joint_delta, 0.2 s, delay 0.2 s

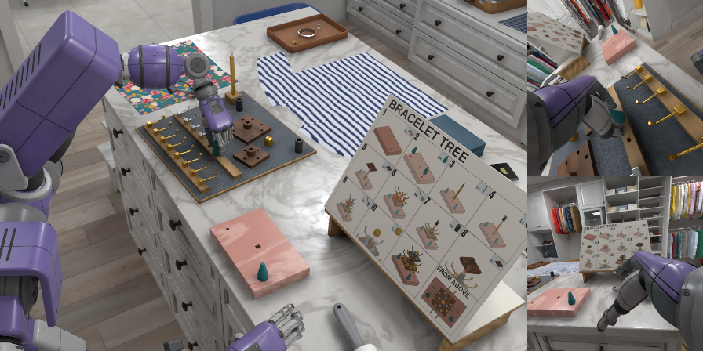R joints 19 65 9 120 -77 34 -173, 474 -220 1041, 20 74 -64, 91 11 41, 96, tips 15 -12 123, 21 106 124, 4 106 125, -13 107 122. L joints 94 83 -74 81 124 -71 -75, 446 440 947, 0 0 -100, -43 90 0, 24, tips 15 -20 124, 15 -73 125, 6 -44 74, -10 -40 66. Torso joints 429. Base. Camera 388 -826 1904, 11 76 -64, 99 -15 0

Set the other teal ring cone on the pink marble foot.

Rt500500500i500500500m500500500r500500500 L500500500500500500500491t500494500i500506500m500500499r500500500 B500500500
